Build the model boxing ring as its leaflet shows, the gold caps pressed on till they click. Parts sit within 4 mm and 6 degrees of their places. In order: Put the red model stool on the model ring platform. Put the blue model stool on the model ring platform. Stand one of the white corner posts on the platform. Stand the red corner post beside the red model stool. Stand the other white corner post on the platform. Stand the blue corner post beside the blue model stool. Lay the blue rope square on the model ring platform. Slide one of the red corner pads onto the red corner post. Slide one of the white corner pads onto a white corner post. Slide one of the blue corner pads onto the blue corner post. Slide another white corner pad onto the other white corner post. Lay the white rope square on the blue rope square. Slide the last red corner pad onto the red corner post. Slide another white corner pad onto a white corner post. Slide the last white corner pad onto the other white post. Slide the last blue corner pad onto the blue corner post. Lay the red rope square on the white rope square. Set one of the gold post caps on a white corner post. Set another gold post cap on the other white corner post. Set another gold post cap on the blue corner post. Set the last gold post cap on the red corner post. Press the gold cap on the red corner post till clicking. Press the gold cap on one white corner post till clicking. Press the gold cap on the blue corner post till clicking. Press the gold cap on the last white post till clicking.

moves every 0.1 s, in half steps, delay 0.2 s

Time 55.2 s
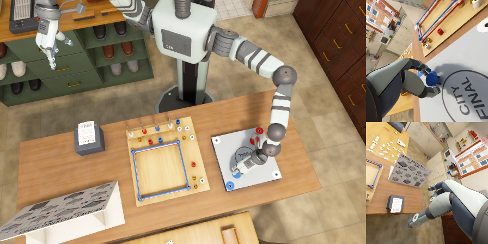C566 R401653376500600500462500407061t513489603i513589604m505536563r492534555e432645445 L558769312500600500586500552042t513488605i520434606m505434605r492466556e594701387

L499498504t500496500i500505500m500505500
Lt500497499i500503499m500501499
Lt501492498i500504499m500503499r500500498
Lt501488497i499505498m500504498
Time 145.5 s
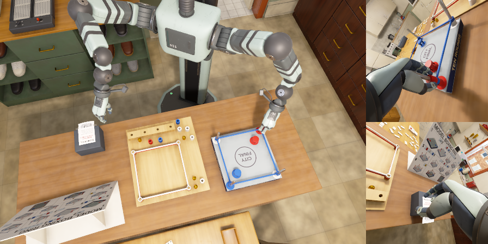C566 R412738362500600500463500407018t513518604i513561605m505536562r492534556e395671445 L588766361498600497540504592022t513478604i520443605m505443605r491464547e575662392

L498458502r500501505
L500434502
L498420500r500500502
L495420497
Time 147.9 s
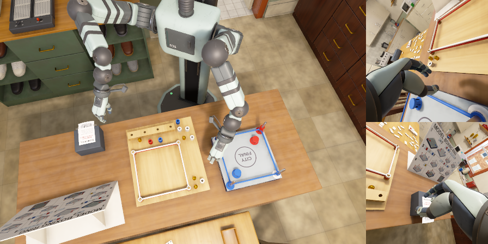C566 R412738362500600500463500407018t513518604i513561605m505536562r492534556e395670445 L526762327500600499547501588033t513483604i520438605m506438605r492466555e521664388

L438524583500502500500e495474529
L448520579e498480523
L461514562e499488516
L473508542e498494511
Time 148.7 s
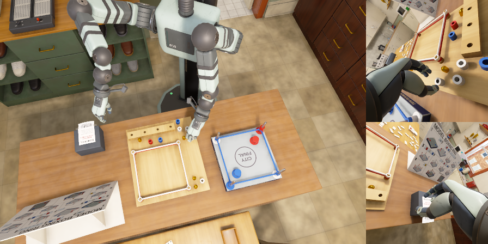C566 R412738362500600500463500407018t513518604i513561605m505536562r492534556e395671445 L505771354500600500548500588033t513483604i520438605m506438605r492466555e514658399

L503510495e514508479
L504522491e526514465
L505528493
L504526497
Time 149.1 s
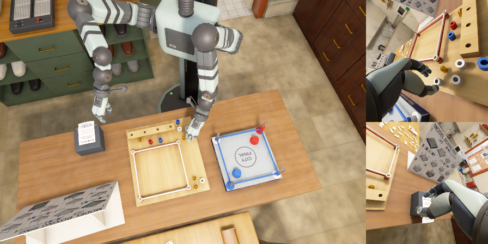C566 R411738362500600500463500407018t513518604i513561605m505536562r492534556e395670445 L505772353500600500548500588033t513483604i520438605m506438605r492466555e517659395

L502524502
L501522504
L501514504
hold
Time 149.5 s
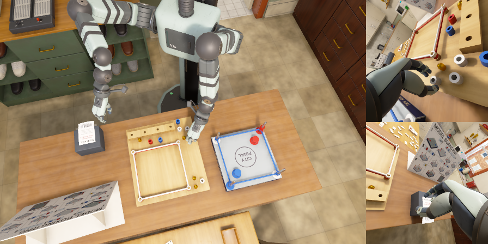C566 R412738362500600500463500407018t513518604i513561605m505536562r492534556e395670445 L505778352500600500548500588033t513483604i520438605m506438605r492466555e517663391

hold
hold
L502500500t500497500i500503500m500504500
L500500498t500493500i500507500m500507500
Lt500490500i500510500m500510500
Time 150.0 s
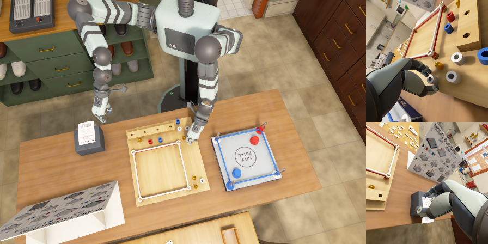C566 R412738362500600500463500407018t513518604i513561605m505536562r492534556e395670445 L505779353500600500548500588033t513483604i520438605m506438605r492466555e517664391

Lt500498500i500502500m500501500
Lt500495499i500503499m499503499r500500499
Lt500501500i500502500m500503500r500501500
Li500501500m500501500
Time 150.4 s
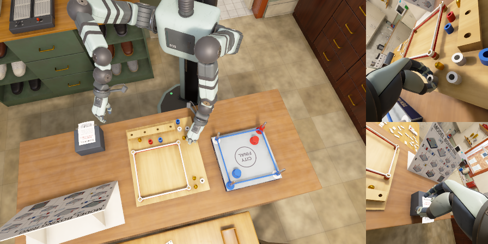C566 R412738362500600500463500407018t513518604i513561605m505536562r492534556e395670445 L505779352500600500548500588018t513476604i520446605m506446605r492466555e517664391

Lt500496499i500502499m500502499r500500499
Lt501491498i499504499m500503498r500500498
L502496502t501490497m500504498r500500497
L502486502500502500500t501491498i499505499m500504499
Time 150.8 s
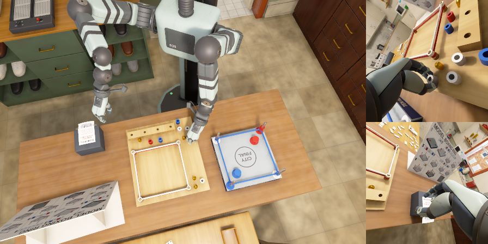C566 R412738362500600500463500407018t513518604i513561605m505536562r492534556e395670445 L505779352500600500548500588017t513476604i520447605m505447605r492466555e517664391

L504470501i500506498m499505499r500500498
L512444500500506500500t500492498i500507498r500500498
L522422500500514500500r500500498
L530402498500520500500t500490497r500500498
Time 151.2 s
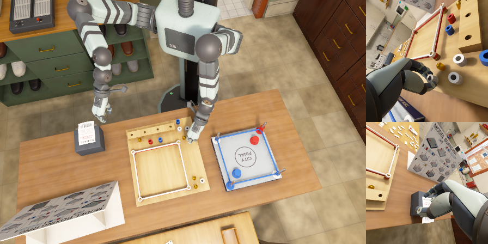C566 R412738362500600500463500407018t513518604i513561605m505536562r492534556e395670445 L505776352500600500548500587014t513474604i520447605m505448605r492467552e518662392

L534394498500526500500
L534390496500530502500r500499498
L532396496500530502500
L530416496500530500500
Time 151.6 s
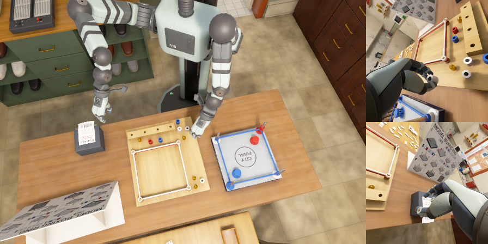C566 R412738362500600500463500407018t513518604i513561605m505536562r492534556e395670445 L510758351500600500560500580014t512474604i520448605m505449605r492467550e530649402

L528440499500530500500r500499498
L530462496500534500500
L532474496500538500500
L536484495500538500500
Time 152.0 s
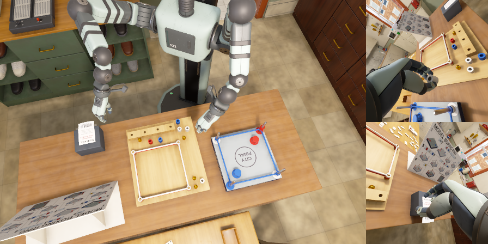C566 R412738362500600500463500407018t513518604i513561605m505536562r492534556e395670445 L517740351500600500576501565014t512474604i520448605m505449605r492465548e543642412

L536492497500538500500
L536500499500540500500
L538506497500540500500
L540518496500536500500
